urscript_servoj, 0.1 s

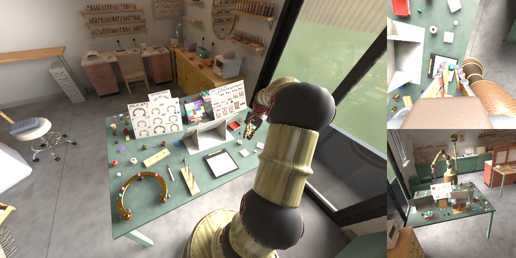R joints 44 8 26 90 0 55 31, 439 -390 295, 1 -1 -100, -97 -26 0, 15. Torso joints 277. Base. Camera 50 154 950, 64 -28 -72, -41 -91 0
servoj([0.7618, 0.1378, 0.4613, 1.5630, -0.0036, 0.9628, 0.5476])
rq_move(226)
set_torso([0.277])
set_base([0.000, 0.000, 0.0000])

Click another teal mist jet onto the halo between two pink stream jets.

servoj([0.6752, 0.0771, 0.4785, 1.6318, 0.0030, 0.9500, 0.5868])
rq_move(254)
